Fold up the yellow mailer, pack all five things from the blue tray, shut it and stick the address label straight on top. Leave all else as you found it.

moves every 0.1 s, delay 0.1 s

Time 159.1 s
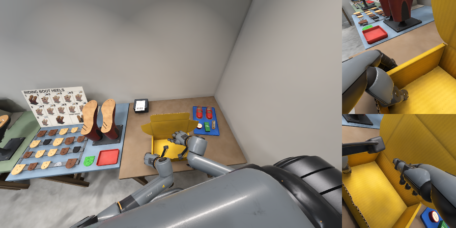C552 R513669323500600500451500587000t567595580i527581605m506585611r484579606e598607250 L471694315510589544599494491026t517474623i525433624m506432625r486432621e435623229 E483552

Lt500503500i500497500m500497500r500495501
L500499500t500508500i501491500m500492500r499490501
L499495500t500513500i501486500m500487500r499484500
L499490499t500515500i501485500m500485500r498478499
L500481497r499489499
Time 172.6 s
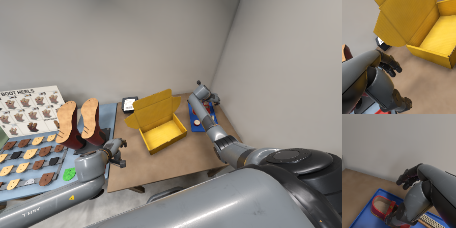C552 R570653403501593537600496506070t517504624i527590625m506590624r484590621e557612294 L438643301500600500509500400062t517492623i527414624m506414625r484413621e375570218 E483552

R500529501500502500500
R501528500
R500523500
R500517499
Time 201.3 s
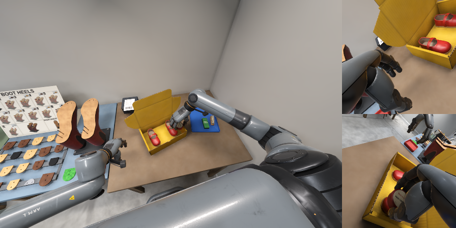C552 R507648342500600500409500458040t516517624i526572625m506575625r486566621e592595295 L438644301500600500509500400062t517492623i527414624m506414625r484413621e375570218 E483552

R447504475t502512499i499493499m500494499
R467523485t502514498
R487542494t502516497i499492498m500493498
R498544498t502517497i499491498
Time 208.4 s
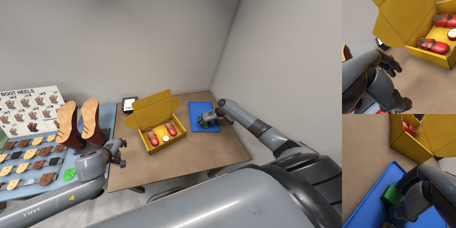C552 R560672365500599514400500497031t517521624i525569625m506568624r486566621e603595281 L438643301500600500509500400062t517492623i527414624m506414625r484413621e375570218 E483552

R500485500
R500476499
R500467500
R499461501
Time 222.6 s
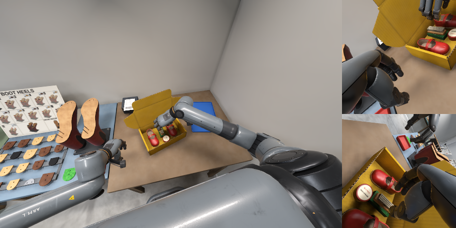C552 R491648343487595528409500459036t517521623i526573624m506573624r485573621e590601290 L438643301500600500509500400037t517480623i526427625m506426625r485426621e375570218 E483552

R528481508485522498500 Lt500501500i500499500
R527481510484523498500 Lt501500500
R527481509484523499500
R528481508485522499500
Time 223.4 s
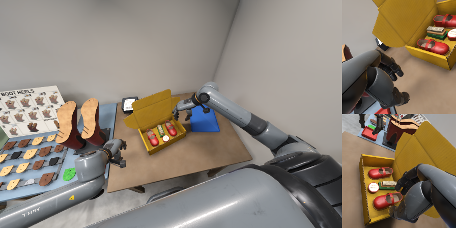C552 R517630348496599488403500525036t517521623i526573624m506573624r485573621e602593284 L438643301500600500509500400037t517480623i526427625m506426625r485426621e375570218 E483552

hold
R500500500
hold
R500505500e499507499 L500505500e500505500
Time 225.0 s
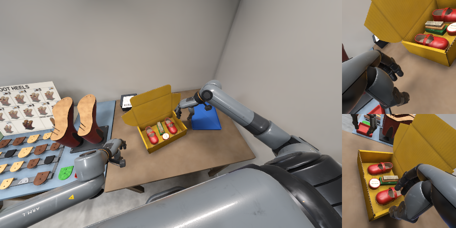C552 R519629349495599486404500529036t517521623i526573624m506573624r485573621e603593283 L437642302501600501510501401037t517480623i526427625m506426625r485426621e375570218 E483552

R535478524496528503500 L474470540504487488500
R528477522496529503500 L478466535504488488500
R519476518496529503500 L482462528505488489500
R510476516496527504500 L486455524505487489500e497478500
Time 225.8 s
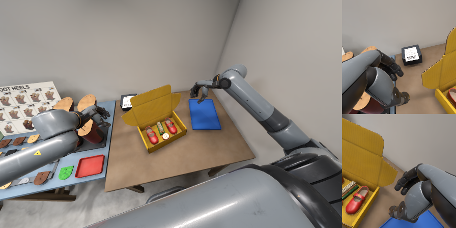C552 R531607369469594483453500588036t517521623i526573624m506573624r485573621e603591287 L424605331534592521549501413037t517480623i526427625m506426625r485426621e372553222 E483552

R459496543496503509500 L526500517502494495500
R467504535498502505500 L528514514
R484505517500501502500 L517511507
L506502501501500500500
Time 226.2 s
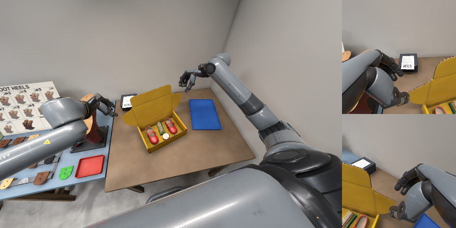C552 R517604383459588478456501590036t517521623i526573624m506573624r485573621e593591298 L434603336539589526556500417037t517480623i526427625m506426625r485426621e374561230 E483552

hold
R501499498
hold
hold
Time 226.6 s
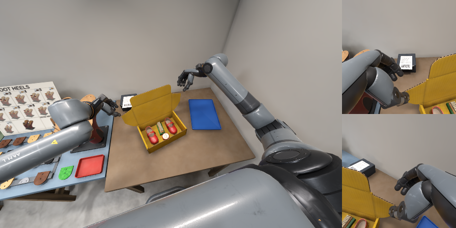C551 R516604385458588480457500590036t517521623i526573624m506573624r485573621e592591300 L435604337539588526556500417037t517480623i526427625m506426625r485426621e373563232 E483552

R500502502 L498501501
R500501501 L498501501
hold
hold
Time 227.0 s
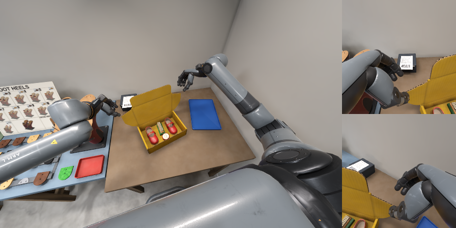C552 R516605385458588480457500590036t517521623i526573624m506573624r485573621e592591300 L434604338539588526556500417037t517480623i526427625m506426625r485426621e374563231 E483552

hold
L501500500e501507499
Le504521497
Le508533497
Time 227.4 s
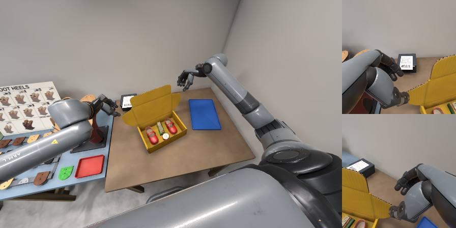C552 R516605385458588480457500590036t517521623i526573624m506573624r485573621e592591299 L434604338539588526556500417037t517480623i526427625m506426625r485426621e374567231 E483552

Le511538496
R500500500 Le514540497
L500501500e518542497
Le522542498
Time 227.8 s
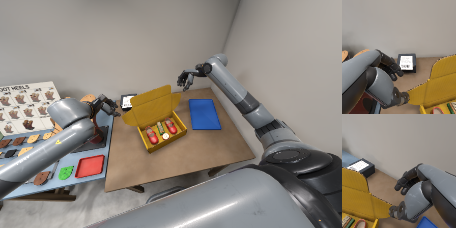C552 R516605385458588480457500590036t517521623i526573624m506573624r485573621e592591299 L434604338539588526556500417037t517480623i526427625m506426625r485426621e378579230 E483552

Le526541500
Le529540501
L501500499e533538502
L501500499499500500500e536535503
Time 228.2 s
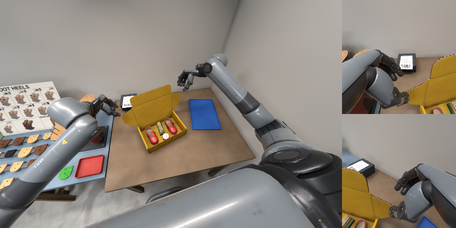C552 R516605385458588480457500590036t517521623i526573624m506573624r485573621e592591299 L434604338539588527556500417037t517480623i526427625m506426625r485426621e393601229 E483552

L501501500e538532504
Le527521503
hold
hold
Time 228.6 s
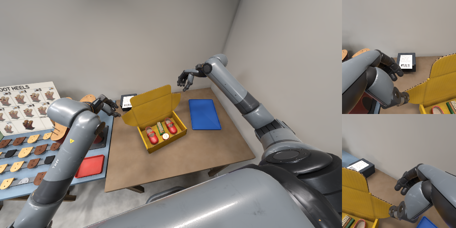C552 R516605385458588480457500590036t517521623i526573624m506573624r485573621e591591299 L434604338539588526556500417037t517480623i526427625m506426625r485426621e404611231 E483552

hold
R492514497 L506514505
R485528494 L512528510
R484531493 L514532511
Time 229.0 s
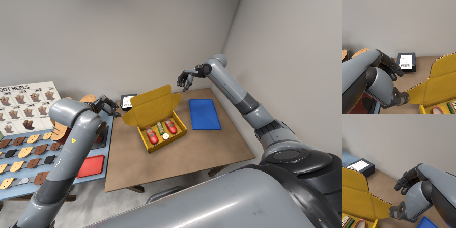C552 R514607385458588480456500590036t517521623i526573624m506573624r485573621e591592299 L435607339539588526556500417037t517480623i526427625m506426625r485426621e405611231 E483552

R486528494 L513528509
R489522494 L510522506
R492516495 L507515504
R496508497 L503508502
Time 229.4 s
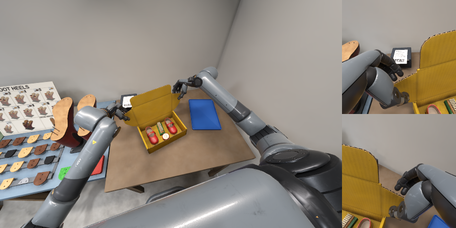C552 R508620382458588479456500590036t517521623i526573624m506573624r485573621e588598296 L441620343539588526556500417037t517480623i526427625m506426625r485426621e409614230 E483552

L501503500
hold
hold
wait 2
R500499500 L501499499
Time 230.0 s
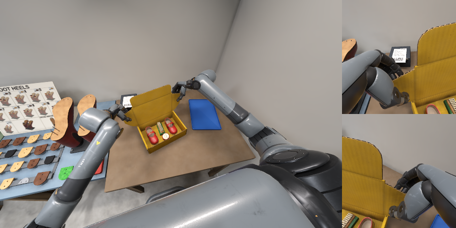C552 R507621381458588480457500590036t517521623i526573624m506573624r485573621e588598296 L441621343539588526556500417037t517480623i526427625m506426625r485426621e409614230 E483552

R500498499 L501498499
hold
hold
hold
Rt500504500i500497500m500496500r500496500 Lt500496500i500504500m500504500r500504500
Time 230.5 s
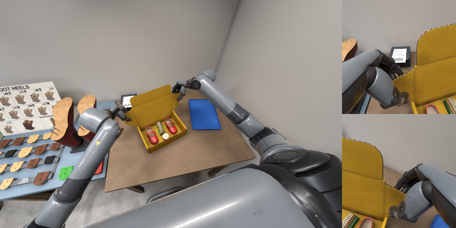C552 R507621381458588480457500590036t517521623i526573624m506573624r485573621e588598296 L442620343539588526556500417037t517480623i526427625m506426625r485426621e409614230 E483552

Rt500505500i500496500m500495500r500495500 Lt500495500i500505500m500505500r500505500
Rt500505500i500496500m500495500r500495500 Li500505500m500505500r500505500
R500500499t500504500i500496500m500495500r500495500 Lt500496500i500505500m500505500r500505500
Rt500503500i500496500m500495500r500495500 Lt500496500i500505500m500505500r500505500
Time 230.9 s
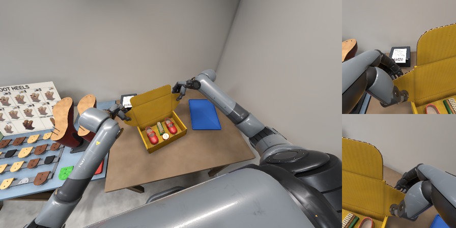C552 R507621381458588480457500590027t517525623i526569624m506568624r486568621e588598296 L442620343539588526556500417027t517475623i525432625m506432625r486432621e409614230 E483552

Rt500503500i500496500m500495500r500494500 Li500505500m500505500r500505500
Rt500503500i500496500m500495500r500494500 Lt500496500i500505500m500505500r500505500
Rt500504500i500496500m500495500r501494500 Lt499496500i500505500m500505500r500505500
Rt500504500i500496500m500495500r501494500 Lt499496500i499505500m500505500r500505500
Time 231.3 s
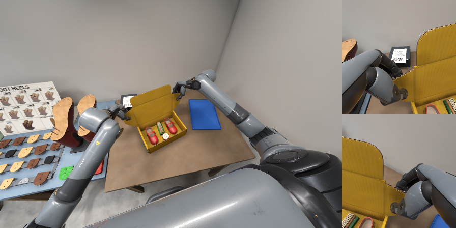C552 R507621381458588480457500590018t517529623i525564624m506562625r486561621e588598295 L442620343539588526556500417016t517471624i525438625m506438625r486438621e409614230 E483552

Rt500504500i500496500m500495500r501494500 Lt500496500i499506500m500505500r500505500
Rt500504500i500496500m500495500r501494500 Lt500495500i499506500m500505500r500505500
Rt500504500i500496500m500495500r500495499 Lt500495500i499506500m500505500r500505500
Rt500504500i500496500m500495500r500499499 Lt500495500i500505500m500505500r500505500
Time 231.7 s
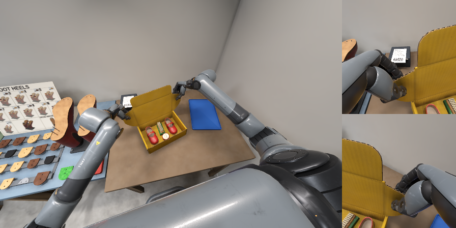C552 R507621381458588480457500590006t517534624i525559625m506555625r487554621e588598295 L442620343539588526556500417003t517465624i524446625m506445625r487445621e409614230 E483552

Rt500505500i500495500 Lt500499500i500502500m500501500r500505500
Rt500499500i500495500m500499500 Lt501495498i500503498m500501499r500502499
Ri500495500 Lt501489496i500505497m500502498r500503499
Rt500506498i500499499m500497498 Lt502486495i500506497m500503498
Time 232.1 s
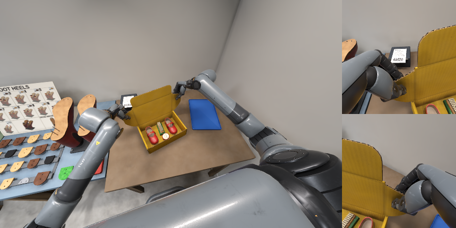C552 R507621381458588480457500590002t517535624i524553625m506553625r487554621e588598295 L442621343539588526556500417000t517464623i524448624m506447624r487447621e409614230 E483552

R500500500t501512497i500498498m500496498r500499500 Lr500502499
Rt501515495i500496497m500495497 Li499506498r500503499
Rt501513496i500495498r500498499 Lt501488496m500503499
R501500499500502500500m500494497 L501500498500498500500
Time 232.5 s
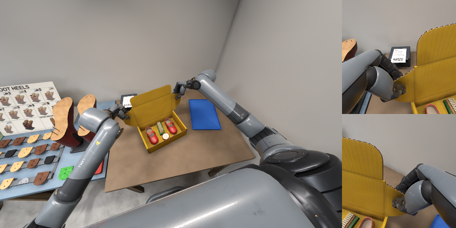C552 R507621381458588480456500590000t517538623i524553624m506553625r487554621e588598295 L442621343539588526556500417000t517463623i524448624m506447624r487447621e409614230 E483552

R502500495500509500500 L503500495501491500500
R503500490500517500500 L507500492501483500500
R503500486501523501500t502512496 L511500490501477501500
R501501483501526501500 L514501490501474501500
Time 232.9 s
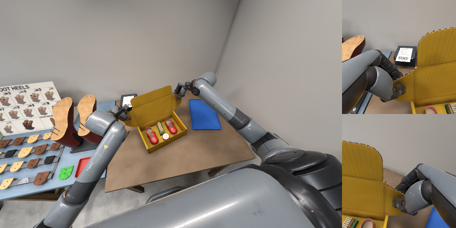C552 R509621378454588490478499598000t516538623i524552624m506553625r487555621e590602288 L444621340531588535573501432000t516463623i524449624m506447624r487447622e416617229 E483552

R498501481501527501500 L517502491501473500500e529510511
R495502480501527502500 L520502493502473500500e530508514
R491502479501524502500 L522502495502476500500e532506516
R489503480501520502500 L523503498502480500500e530503515
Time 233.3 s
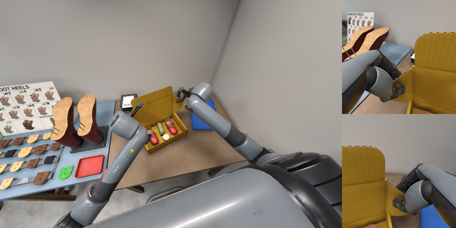C552 R509621371453588511518497598000t517539623i524556625m506553624r487553620e585611278 L449621337514587547594503466000t516461623i524445625m506447624r487449621e429621234 E483552

R487503481501516502500t502509497i499493497m500495498 L523503501502485500500t502491497i499510496e525501514
R486504483501511502500 L522504502502490500500
R487505485501504502500 L520505502502496500500
R489506483501498502500t498510496i499487496r500501500 L519507499502501501500t499490496i499515495r500501500
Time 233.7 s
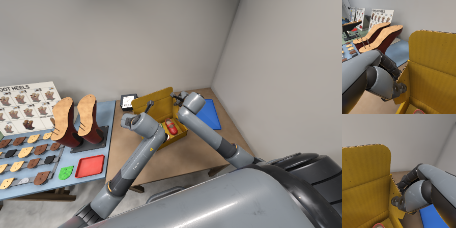C552 R507622366454586523536495593000t520540623i525563626m506552624r487552620e580615273 L455621336504586551599505484000t520461623i525439627m506449623r487450620e436621238 E483552

R495510479502494503500 L519510492502506501500
R500515475503490503500 L520515485503510502500
R503519473504489503500 L521519482504511502500
R503522474504489503500 L519522483504512503500e482501475
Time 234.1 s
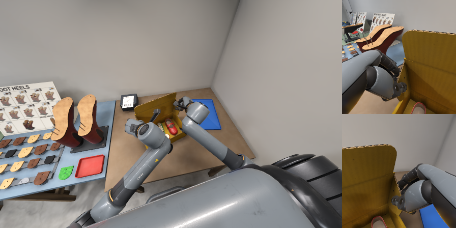C551 R510624359451583526532489594003t521541622i525569627m506553625r487553620e584616263 L460624330502583556598510481003t521460622i525433628m506449624r487451620e436622233 E483552

R503525478504488503500 L515525484504513503500e477499476
R502524484504488503500 L512523488503512503500
R498517490501491502500 L509516495501509501500
L507509502
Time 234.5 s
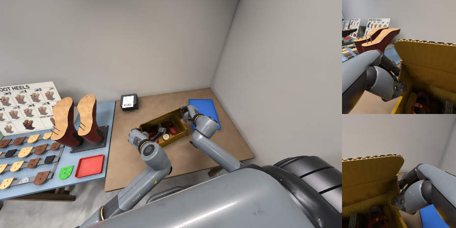C551 R515631352445579528523481596005t520540623i526570627m506552625r487553620e593611246 L464631322503578562594519471004t520461623i525432628m506450623r487451620e427622222 E483552

hold
hold
R496514493500492500500 L507513498500508501500
R501522489503488501500t498508497i498479495m500497498r500501501 L508521492502512503500t498492498i498522494m500499500
R503525488505487501500t498507497i498480495 L507525489502514504500t497493498
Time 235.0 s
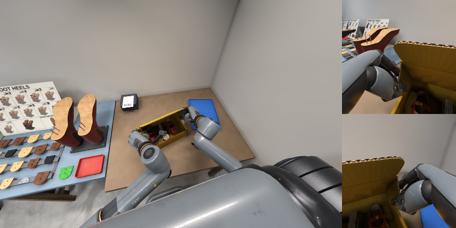C552 R515633351445578528520480596005t520539623i526570627m506552625r487553620e594610244 L464632321503578563593520470004t520462623i525432628m506450623r487451620e426622220 E483552

R502524490505487500500t498507498m500497499 L506524491501513504500t498493498i498521495
R501523492504489500500i498481496m500498500 L505523493501511503500i498520495
R501522493503491501500t497509498r500499500 L504521494501509503500
R499515496t496510497i498482496 L503514497t497491497i498519495
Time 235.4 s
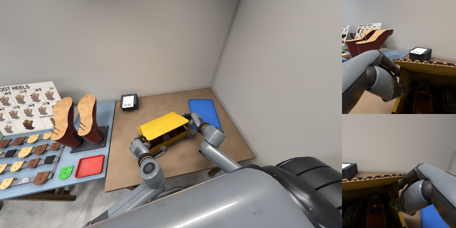C552 R519642347440574528508470595009t521534624i526570628m506550624r487554621e595607235 L465642316507574567586530459009t521466624i525432628m506449623r487451620e418618213 E483552

L502508499499505500500t496490497m500499500
R497505498 Li498518496
Rr500499500
Rt497508498i499487498 Lt497492497i499513497
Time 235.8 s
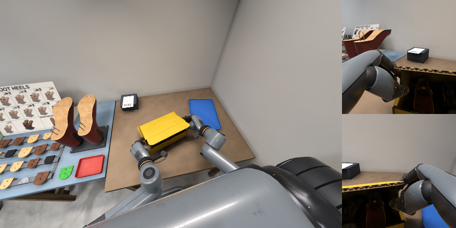C552 R520644346438573528507469595010t521534625i526571628m506550624r487553621e595607234 L465643315507573568585531457011t521468625i525433628m506448623r487451620e417618213 E483552

Rt499503499i500495499r500500499 Lt499497499i500504499
R498504499t500499500i500501500m500501500r500501500 L502503500t500501500i500499500r500499500e495498502
R498503499t500498500m500502500r500502500 L502502499t500501500i500499500m500499500r500498500e495497502
R499502499t500498500i500501500m500503500r500503501 L501501499t500502500i500499500m500498500r500497500
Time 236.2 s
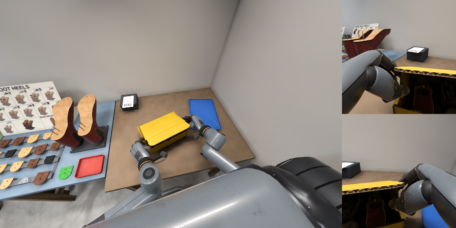C552 R520644346438574527505470595013t522532625i526573628m506550624r487554621e596607235 L466644315508574567584531456014t522469625i526430628m506448623r487450620e416618213 E483552

Rt499498500i500502500m500503500r500504500 Lt500503500i500499499m500497500r500497500
R500501499t499495499i500502498m500507500r499508500 L500501499499501500500t499505499i500497498m500492500r499493500
R500500498t497491499i500502497m500513500r499509500 L501500499t497509499i501496496m500487501r499484501
R501500497t497488499i501505496m500515500r499514500 L501500498t496512499i501493496m500485501r498480501
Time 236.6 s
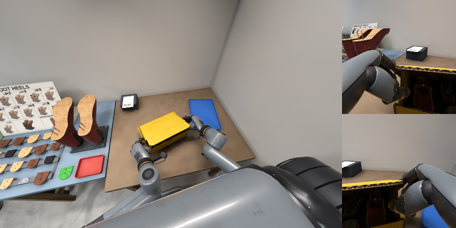C552 R520644345438574526504470595023t520527624i526575626m506558624r486562621e598606235 L466644314509574566584530455025t521474624i526426626m506440623r486441621e416617212 E483552

R502499494t497485500i501509497m500516501r499516500 L503498494t496515500i501489496m500484501r498479500
R505497491t498484500i501513498m500520501r498519500 L505496490t498516500i501488499m500482501r499487500
R509494484i501509500m500518500r499514500 L509494484t499511500i501492501m500484500r499487500
R513492479i500503501r499509500 L512493478t499505500i500497502m500490500r499491500
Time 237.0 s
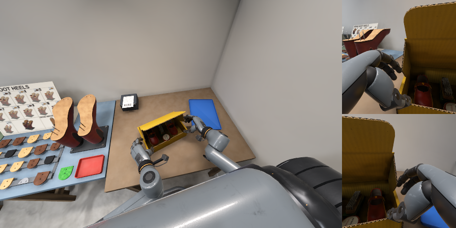C552 R522643342438574526503470595055t517511624i527586623m506579625r484580621e599604233 L468643311509574566584530454056t517490624i527415623m506421625r485421621e416617211 E483552

R518492481i500498501 L507492475e498497488
R522493488m500501500 L499493475
R526497502 L485497478i500501500
R527500512 L476499482
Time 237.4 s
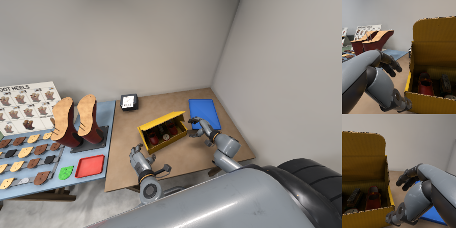C552 R530640336438574526503470595063t517507624i527586624m506586624r484586621e603597225 L469640300509574566584530454063t517493624i527413625m506414624r484414621e415616205 E483552

R518500510 L483500491
R507500504 L494501497
hold
L500500500
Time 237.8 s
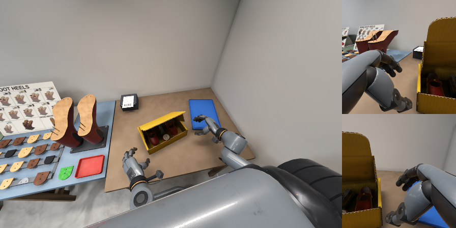C552 R537640339438574525503470595063t517507624i527586624m506586624r484586621e607593227 L463640296509575566584530454063t517493624i527414625m506414624r484414621e409611199 E483552

hold
hold
R499501500
L500501501
hold
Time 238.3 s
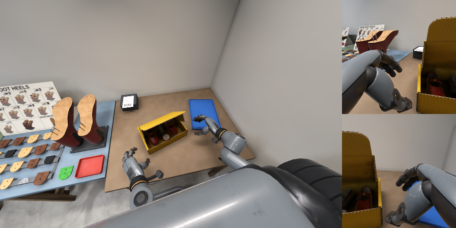C552 R536640339438574526503470595063t517507624i527586624m506586624r484586621e607593227 L463640296509575566584530454063t517493624i527414625m506414624r484414621e409611200 E483552

hold
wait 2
Re496503497
Re491507493
R500500500e488509491
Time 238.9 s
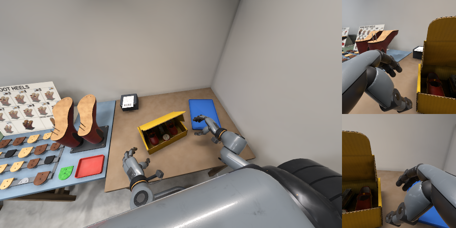C552 R536640339438574526503470595063t517507624i527586624m506586624r484586621e605594226 L463640297509575566584530454063t517493624i527414625m506414624r484414621e409611200 E483552

Re487510490
Re485511490
Re482512489
Re478513489
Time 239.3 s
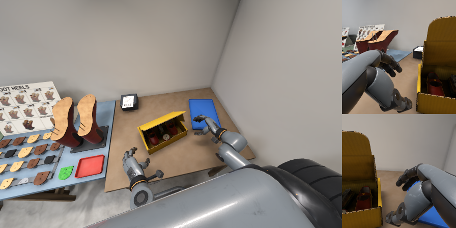C552 R536640339438574526503470595063t517507624i527586624m506586624r484586621e598599221 L463640297509575566584530454063t517493624i527414625m506414624r484414621e409611200 E483552

Re474515488
Re470516489
Re468516490
Re478510494
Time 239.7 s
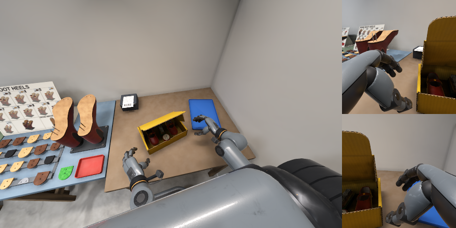C552 R536641339438574526503470595063t517507624i527586624m506586624r484586621e590604218 L463640297509575566584530454063t517493624i527414625m506414624r484414621e409611200 E483552

hold
hold
Lt506502500
hold
